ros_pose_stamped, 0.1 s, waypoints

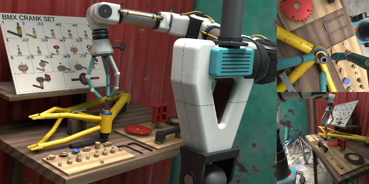R 556 -36 177, -23 -8 -97, -69 72 10, 38, tips 0 -25 199, 22 13 200, -22 13 199. Base. Camera -675 800 531, 76 -61 -22, -60 -79 11
pose: {position: {x: 0.5558, y: -0.0357, z: 0.1765}, orientation: {x: 0.376, y: -0.919, z: -0.007, w: 0.121}}
gripper: {position: 0.0381}
thumb: {thumb_x: 0.0000, thumb_y: -0.0253, thumb_z: 0.1994}
index: {index_x: 0.0221, index_y: 0.0127, index_z: 0.1997}
middle: {middle_x: -0.0221, middle_y: 0.0129, middle_z: 0.1993}
base: {forward: 0.0000, left: 0.0000, turn_left: 0.000}

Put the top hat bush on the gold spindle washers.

pose: {position: {x: 0.5426, y: 0.0111, z: 0.1906}, orientation: {x: 0.376, y: -0.919, z: -0.007, w: 0.122}}
gripper: {position: 0.0375}
index: {index_x: 0.0219, index_y: 0.0122, index_z: 0.1996}
middle: {middle_x: -0.0222, middle_y: 0.0129, middle_z: 0.1993}
base: {forward: 0.0000, left: -0.0002, turn_left: 0.000}
